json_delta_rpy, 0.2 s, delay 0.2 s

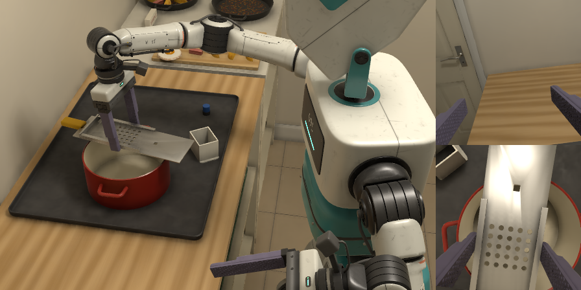R 565 -242 148, -9 4 -99, 42 91 0, 94. L 369 408 308, 93 -15 -33, -16 -99 -2, 128. Base. Camera 392 948 1054, -4 -78 -62, -100 6 0

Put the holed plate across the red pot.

{"right": {"position": {"x": -0.1, "y": 3.8, "z": -1.8}, "rotation": {"roll": -0.1, "pitch": 0.2, "yaw": 2.5}, "grip": 0.65}}
